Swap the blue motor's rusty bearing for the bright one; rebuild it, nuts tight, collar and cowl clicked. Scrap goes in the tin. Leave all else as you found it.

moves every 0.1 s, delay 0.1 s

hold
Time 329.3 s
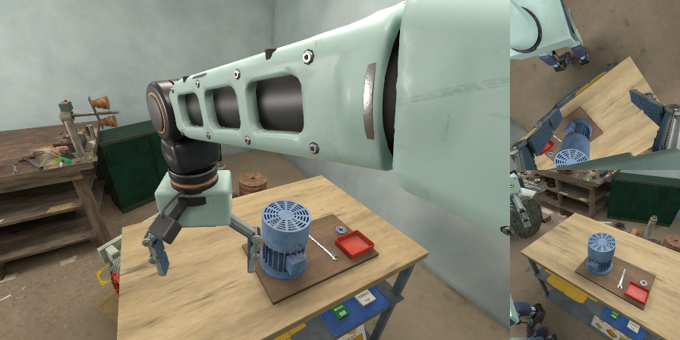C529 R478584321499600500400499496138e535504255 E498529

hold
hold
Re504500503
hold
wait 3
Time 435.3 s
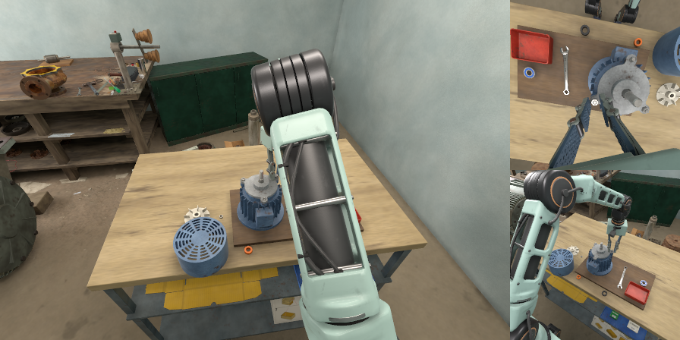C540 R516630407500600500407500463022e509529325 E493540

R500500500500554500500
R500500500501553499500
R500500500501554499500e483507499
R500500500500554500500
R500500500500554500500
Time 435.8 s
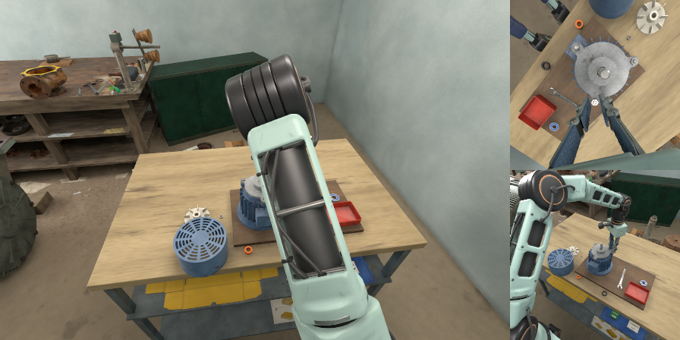C540 R516630407500600500419500559022e501532325 E493540

R501499500501554499500
R500500500501553499500
R500500500501553500500
R500500500500553500500e485510502
R500500500500553500500
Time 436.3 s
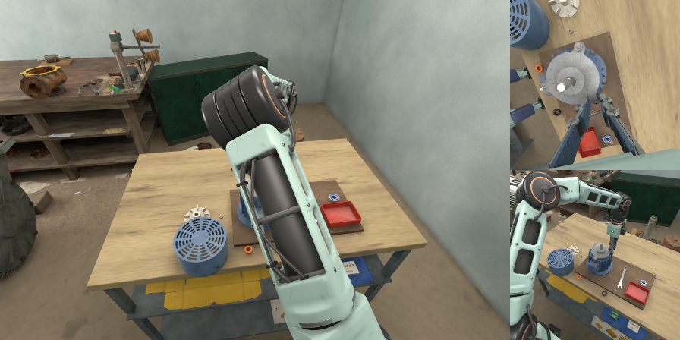C540 R516630407500600500507500600022e494536325 E493540

R500501501500550499500
R501500500500531499500
R500500500500511500500
hold
R500500500500500500478
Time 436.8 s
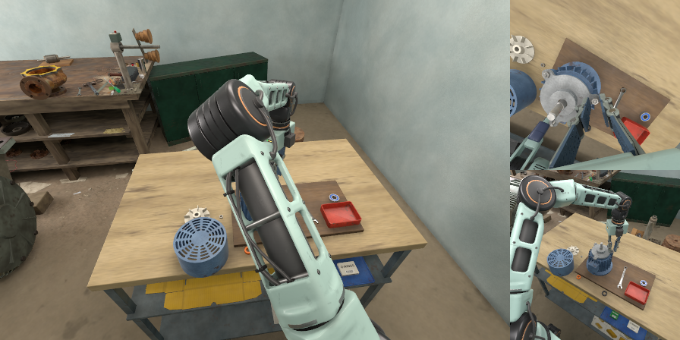C540 R516631407500600500561500579022e491539326 E493540

hold
hold
hold
hold
hold
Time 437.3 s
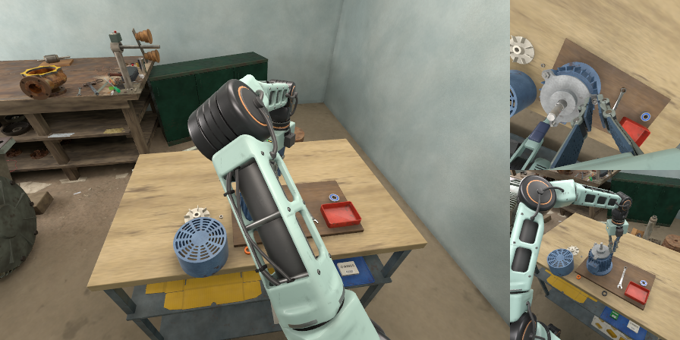C540 R516631407500600500561500579012e491539326 E493540

R500500500500496500500
R500500500500477500500
R500500500500457500500
R500500499500449501500e510492498
R500500499499447501500
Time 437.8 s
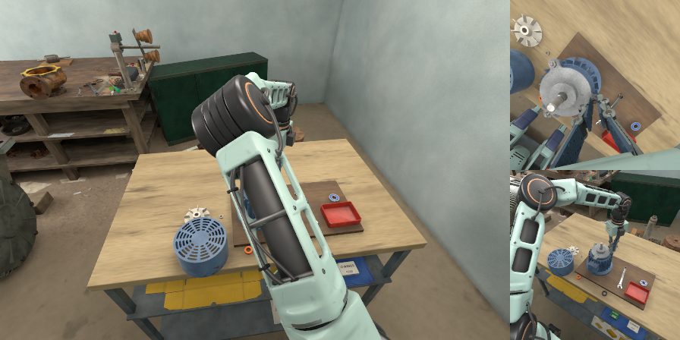C540 R516631407500600500522500598012e494537325 E493540

R499500499499447500500
R499500499499447501500
R499500499499447501500
R499500499499445501500
R499500499499446501500
